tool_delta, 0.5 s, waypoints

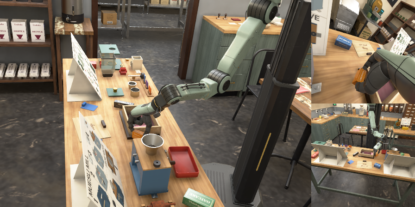R 10 813 1128, 0 100 0, -89 0 45, 30, tips 20 22 149, 19 89 150, 8 52 83, -13 48 74. Base. Camera 883, 5 50 86, 99 -11 0

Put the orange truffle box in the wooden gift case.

R476514452501505485485t501515498i502485498m500500495r500502495
